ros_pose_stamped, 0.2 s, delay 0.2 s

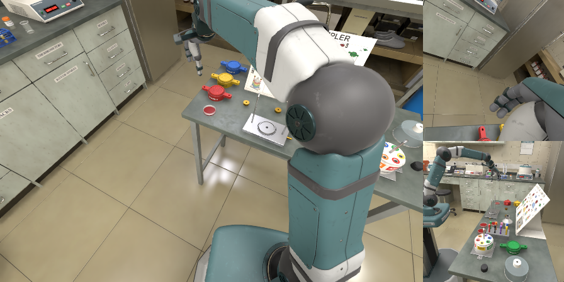R 570 360 1046, 0 0 -100, 83 56 0, 68, tips 15 5 125, 21 88 126, 4 89 125. Base. Head 12 54. Camera 12 187 1419, 57 12 -81, 20 -98 0
pose: {position: {x: 0.5699, y: 0.3595, z: 1.0464}, orientation: {x: 0.468, y: 0.884, z: -0.001, w: 0.001}}
gripper: {position: 0.0684}
thumb: {thumb_x: 0.0146, thumb_y: 0.0051, thumb_z: 0.1250}
index: {index_x: 0.0211, index_y: 0.0885, index_z: 0.1258}
middle: {middle_x: 0.0041, middle_y: 0.0886, middle_z: 0.1254}
base: {forward: 0.0000, left: 0.0000, turn_left: 0.000}
head: {pan: 0.204, tilt: 0.948}

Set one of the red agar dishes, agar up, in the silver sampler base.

pose: {position: {x: 0.5702, y: 0.3580, z: 1.0368}, orientation: {x: 0.468, y: 0.884, z: -0.001, w: 0.002}}
gripper: {position: 0.0683}
thumb: {thumb_x: 0.0147, thumb_y: 0.0049, thumb_z: 0.1250}
index: {index_x: 0.0211, index_y: 0.0887, index_z: 0.1257}
middle: {middle_x: 0.0041, middle_y: 0.0888, middle_z: 0.1254}
